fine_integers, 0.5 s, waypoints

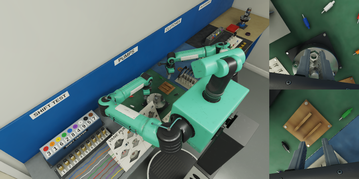R 537 -372 139, 0 0 -100, 83 -56 0, 32. L 506 -48 161, 0 1 -100, 81 -58 -1, 16. Base. Camera -68 572 1273, 47 -42 -77, -69 -73 -2
53689,-37248,13944,-27701,-14812,-69,3170,50583,-4842,16119,-27857,-14267,-118,1615,0,0,0

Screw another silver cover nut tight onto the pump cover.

53697,-37236,13948,-27709,-14817,-64,3170,50975,-9455,9467,-26114,-17429,-111,28,-11,27,-1
